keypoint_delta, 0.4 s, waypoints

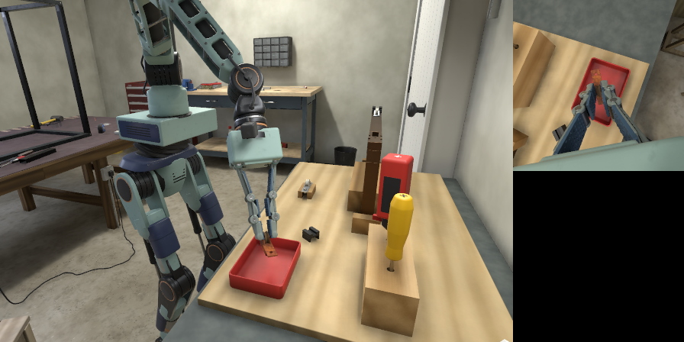R 7 295 493, 11 87 -48, -97 -1 -24, 12. Camera 398, -1 35 94, 100 3 0

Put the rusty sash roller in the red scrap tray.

R500528500496500499504500501
